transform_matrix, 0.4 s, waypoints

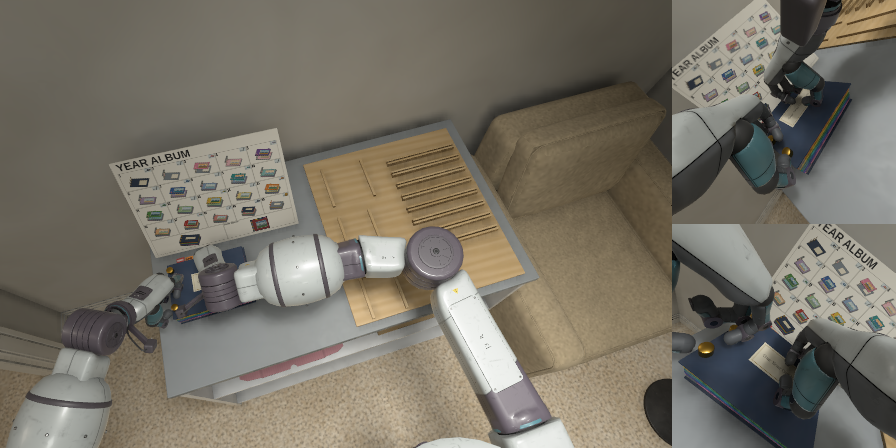R 767 319 52, 2 3 -100, 98 18 2, 8, tips 24 39 129, 27 80 131, 9 54 85. L 715 435 76, 1 -1 -100, -86 50 -1, 15, tips 24 -34 133, 26 -83 135, 9 -54 93. Base. Camera 341 113 1080, 42 -12 -90, -29 -96 0
right matrix: -0.181 0.983 0.020 0.767 0.983 0.180 0.026 0.319 0.022 0.024 -0.999 0.052; gripper: 0.008; thumb: 0.024 0.039 0.129; index: 0.027 0.080 0.131; middle: 0.009 0.054 0.085
left matrix: -0.504 -0.864 0.009 0.715 -0.864 0.504 -0.010 0.435 0.004 -0.012 -1.000 0.076; gripper: 0.015; thumb: 0.024 -0.034 0.133; index: 0.026 -0.083 0.135; middle: 0.009 -0.054 0.093
base: 0.000 0.000 0.000

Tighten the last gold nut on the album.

right matrix: -0.188 0.982 0.009 0.767 0.982 0.188 0.013 0.318 0.011 0.011 -1.000 0.029; gripper: 0.011; thumb: 0.024 0.036 0.132; index: 0.026 0.080 0.134
left matrix: -0.395 -0.919 0.005 0.716 -0.919 0.395 -0.011 0.437 0.008 -0.009 -1.000 0.059; index: 0.025 -0.083 0.135; middle: 0.009 -0.055 0.093
